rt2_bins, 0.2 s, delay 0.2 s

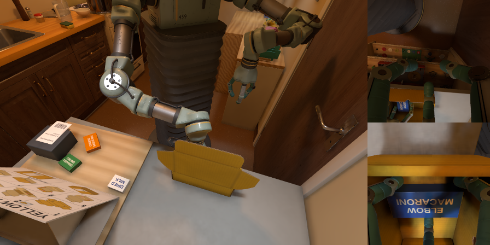R 512 -181 28, 0 0 -100, -30 95 0, 90, tips 0 -53 146, 46 26 146, -46 27 146. L 374 112 182, 0 0 -100, 14 99 0, 41, tips 0 29 146, 24 -14 147, -25 -15 147. Base. Camera 819 -387 649, -62 32 -72, 43 90 3

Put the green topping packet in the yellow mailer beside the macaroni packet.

0 128 128 160 128 128 128 94 128 128 128 128 128 128 128 128 128 128 128 128 128 128 128 180 128 128 128 128 128 128 128 128 128 128 128 128
